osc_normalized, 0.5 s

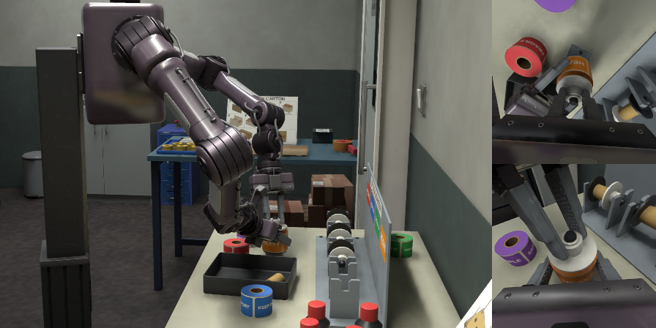R 428 -14 57, 66 55 -51, 64 -77 0, 66. L 427 -10 109, 0 -37 -93, 100 -1 0, 26. Base. Camera -69 -1638 614, 24 95 -20, 97 -25 0

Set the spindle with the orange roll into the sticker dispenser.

[-0.002, 0.000, 0.001, 0.000, 0.000, 0.000, -0.03, -0.002, 0.000, -0.079, 0.000, 0.000, 0.000, 0.97, 0.000, 0.000, 0.000]
